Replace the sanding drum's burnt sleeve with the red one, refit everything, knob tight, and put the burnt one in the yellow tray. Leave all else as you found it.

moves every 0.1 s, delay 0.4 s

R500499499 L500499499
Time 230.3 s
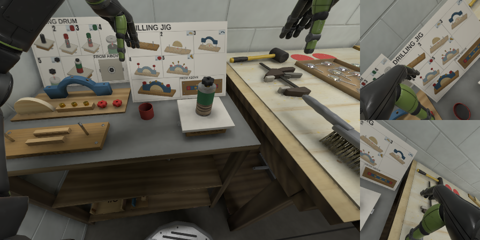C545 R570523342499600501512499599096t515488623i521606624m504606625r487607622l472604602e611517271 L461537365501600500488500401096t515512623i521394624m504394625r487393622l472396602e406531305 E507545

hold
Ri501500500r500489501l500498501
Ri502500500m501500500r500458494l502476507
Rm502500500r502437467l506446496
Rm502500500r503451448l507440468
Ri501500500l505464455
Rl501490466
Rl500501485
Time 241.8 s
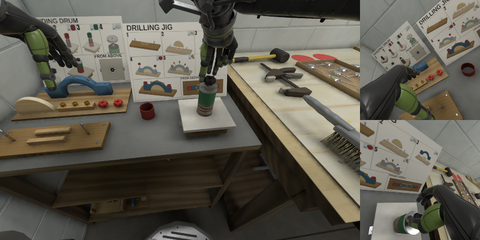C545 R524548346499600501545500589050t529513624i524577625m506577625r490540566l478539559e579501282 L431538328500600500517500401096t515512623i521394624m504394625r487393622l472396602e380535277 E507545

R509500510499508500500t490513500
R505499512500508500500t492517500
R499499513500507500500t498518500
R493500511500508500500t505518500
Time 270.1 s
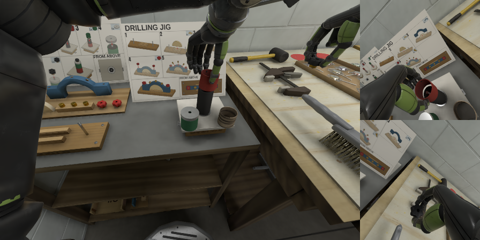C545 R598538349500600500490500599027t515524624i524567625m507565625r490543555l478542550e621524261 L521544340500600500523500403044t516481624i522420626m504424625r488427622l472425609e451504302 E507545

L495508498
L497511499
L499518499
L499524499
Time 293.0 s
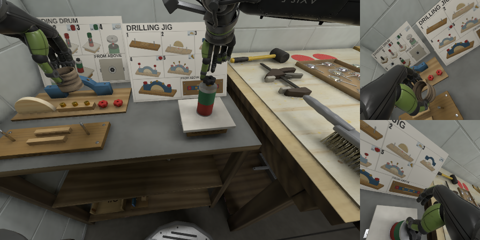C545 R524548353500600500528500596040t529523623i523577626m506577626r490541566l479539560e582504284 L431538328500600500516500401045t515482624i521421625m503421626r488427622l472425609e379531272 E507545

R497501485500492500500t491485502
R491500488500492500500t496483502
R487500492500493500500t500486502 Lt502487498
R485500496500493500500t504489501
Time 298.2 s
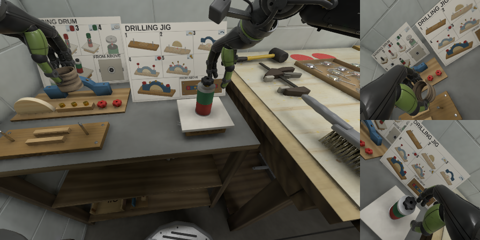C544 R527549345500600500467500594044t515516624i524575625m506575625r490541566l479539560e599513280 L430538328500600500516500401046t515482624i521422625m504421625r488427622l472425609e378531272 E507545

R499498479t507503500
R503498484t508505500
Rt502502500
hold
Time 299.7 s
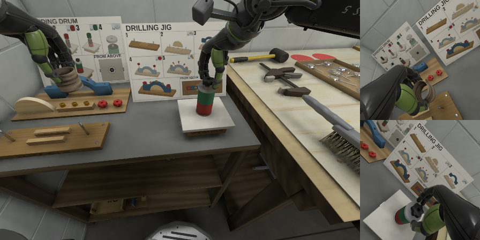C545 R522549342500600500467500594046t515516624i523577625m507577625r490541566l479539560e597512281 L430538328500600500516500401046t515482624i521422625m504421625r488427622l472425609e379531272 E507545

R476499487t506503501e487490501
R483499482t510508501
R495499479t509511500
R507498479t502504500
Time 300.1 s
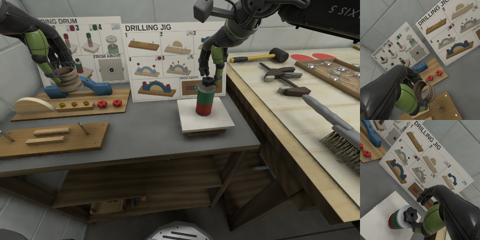C545 R521549347500600500467500594051t508511624i523577625m506577625r490541566l479539560e593512284 L430538328500600500516500401046t515482624i521422625m504421625r488427622l472425609e378531272 E507545

R513499481t499500500
R519499489
R522499499
R515500511t499499500m498491499
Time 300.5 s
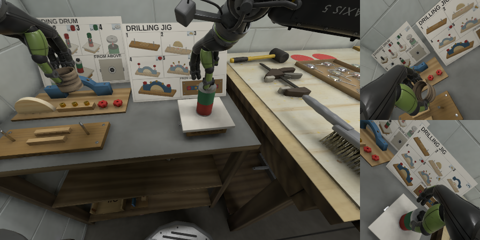C545 R516549339500600500467500594045t517518624i523577625m506577625r490541566l479539560e595509281 L430538328500600500516500401046t515482624i521422625m504421625r488427622l472425609e379531272 E507545

R506500517m497487498
R502500513i498497500m498489498
Rm500498499
R499499500i500499500m501502501
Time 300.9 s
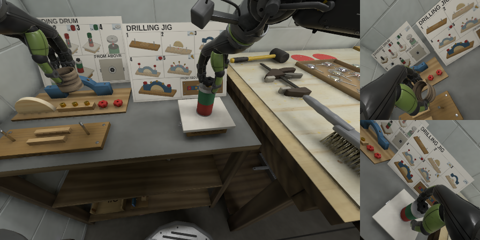C545 R522549337499600501466499594051t516517625i525580625m508586626r490541566l479539560e600511279 L431538328500600500516500401046t515482624i521422625m504421625r488427622l472425609e379531272 E507545

hold
hold
Rm500501500
R501499499500507500500t500512500i500488500m500488500
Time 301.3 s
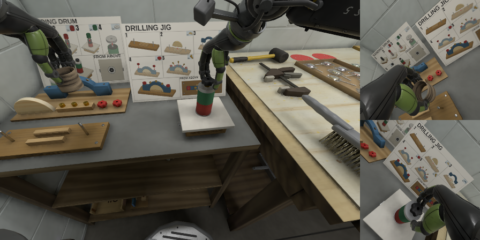C545 R522549342500600500467500594045t515516625i523577625m506575624r490541566l479539560e597511281 L430538328500600500516500401046t515482624i521422625m504421625r488427622l472425609e378531272 E507545

R500499499500519500500
R498498498500520500500t500512500i500488500m500487500
R499498498500511500500t500501500i500501500m500497500e490489497
R499499498500503500500t503515496i499492498m499493497r500500499l500500499
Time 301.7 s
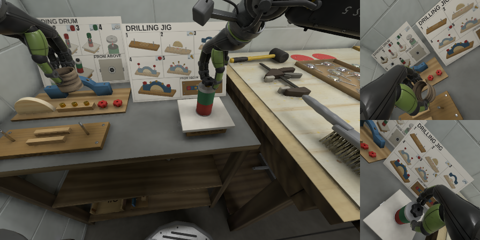C545 R522549342500600500468500595045t515517625i523576625m507576626r490541566l479539560e596511281 L430538328500600500516500401046t515482624i521422625m504421625r488427622l472425609e379531272 E507545

Rt506530489i498485495m499486493r500500497l500500497
R500499498t508539483i497479493m499480490l501500497
Rr500500497
Rt508539483i497478492m499479490r500500497l501501497
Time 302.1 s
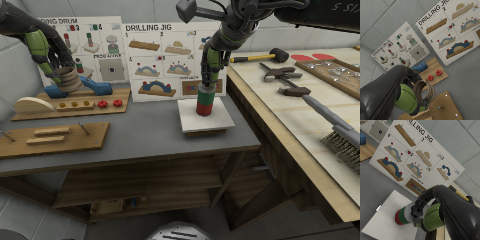C545 R522549342500600500489500599029t513524625i524569626m507567627r490541566l479539560e592506280 L430538328500600500516500401046t515482624i521422625m504421625r488427622l472425609e379531272 E507545

R499498498500503500500
R499498498500508500500r500500497l500500498
R499498498500513500500r500500497l500500498
R500498498501517500500
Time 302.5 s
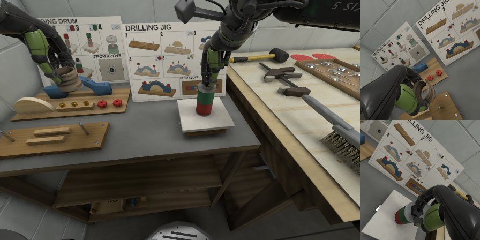C545 R522549342500600500489500599025t513527624i524568626m507566626r490540562l479539557e592506280 L430538328500600500516500401046t515482624i521422625m504421625r488427622l472425609e378531272 E507545

R500498498501520500500
R500498498500520500500t512539483i496479493r500501498l500501498
R501498498500520500500
R501498498500520500500t515539483
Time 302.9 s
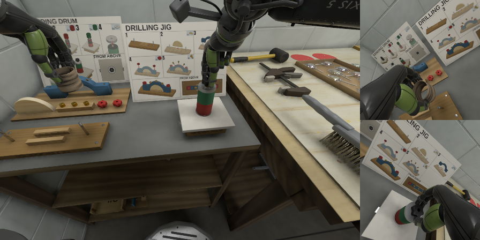C545 R522549342500600500504500600025t511527624i525567625m507566626r490540559l479540553e588503280 L430538328500600500516500401046t515482624i521422625m504421625r488427622l472425609e378531272 E507545

R501498498500517500500t515539482m497478490r499501499l500501499
R501498498500512500500
R501498499500509500500
R501499499500499500500t516538482i496478492m502481491r500502499
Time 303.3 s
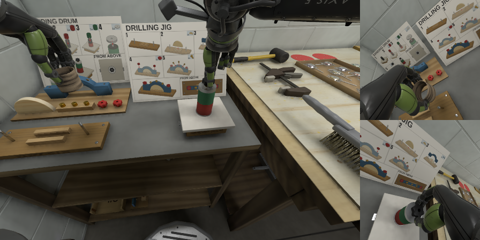C545 R522549341500600500532500595025t509527624i524567625m508567626r490541557l479541551e581500280 L430538328500600500516500401046t515482624i521422625m504421625r488427622l472425609e379531272 E507545

hold
hold
hold
hold
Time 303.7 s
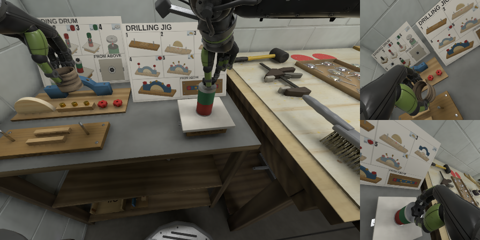C545 R522549341500600500546500589023t509528624i524567626m503564625r490542556l478541551e578499281 L430538328500600500516500401046t515482624i521422625m504421625r488427622l472425609e379531272 E507545

R499499499500508500500
R499499499500515501500t514539482
R499499499500512500500
R499499499500505500500t517539482
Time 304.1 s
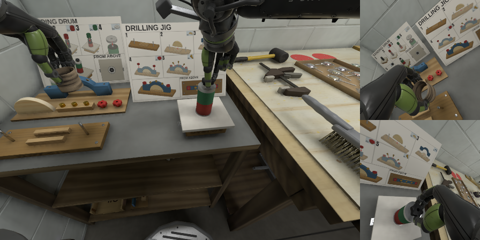C545 R522549341500600500543500590024t512527624i524567626m507564625r490543555l478542551e579499281 L430538328500600500516500401046t515482624i521422625m504421625r488427622l472425609e378531272 E507545

hold
hold
R499498500t510521494i498488497m499490496
R499497500t499500500i500499500m500499500 L501499501
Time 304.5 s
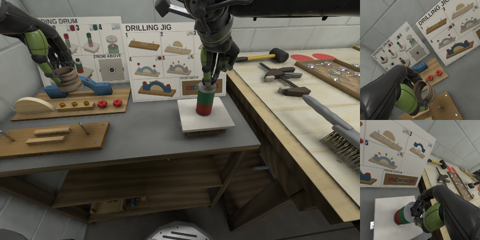C545 R522549341500600500555500584023t510527624i524567626m507564625r490543555l478542551e575499281 L430538328500600500516500401046t515482624i521422625m504421625r488427622l472425609e379531272 E507545

R499496499t500498500i500502500m500502500 L506497508
R499494499t501496500i499504500m500504500 L512496518500501500500
R500485499t503490499i499510499m500509499r500499502l500499501 L518494527500502500500t502487498m499504499
R502476497t505478499i499521499m500521498r500496504l500498505 L521493532500503500500
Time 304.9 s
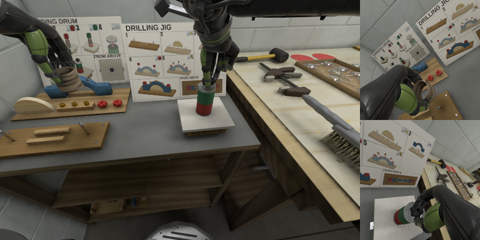C545 R522549341500600500555500584025t510526624i525567626m507565626r490543555l478542551e575499281 L430538328500600500516500401046t515482624i521422625m504421625r488427622l472425609e379531272 E507545

R508471490500498500500t504481500i500517500m500522499r500499505l500499504 L523492535
R516471482500495500500t502489501m499513500r500499503 L523493535501502501500
R523478473500493500500i500502500m499503501r500501504l501499504 L523492535501503501500e523487520
R526487467500491500500t500501500r500500504l501499504 L523492535
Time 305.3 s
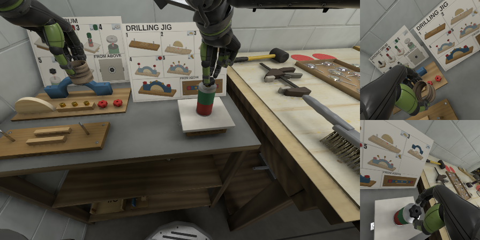C545 R522543341500600500555500583049t512514624i524580625m507577625r490542558l478540552e575497280 L437536339500600500514499401045t516482624i521422625m503421625r488427622l472425609e385526280 E507545

R527492465499491500500t501501500m500499500l501499504e538500474 L522492535501502500500
R527492466499491500500r500500502e537503473 L522493535501502500500
R526492467500491500500l500500501e536506474 L521493534501502500500
R526493468500491500500r500499501e534509475 L520493533501502500500
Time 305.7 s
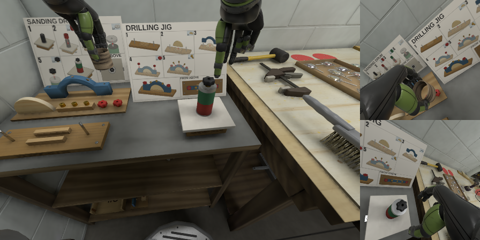C545 R530534331500600501547499588071t514504625i524590626m506590626r490541563l479539558e586495271 L446533355500600499510499401045t516482624i521421625m503422625r488427622l472425609e396520290 E507545

R521494474499493500500r500499501 L516493526501502500500t500487498i500509499m501504499
R515495481499495500500 L511495517
R507497489 L505497509501501500500
hold
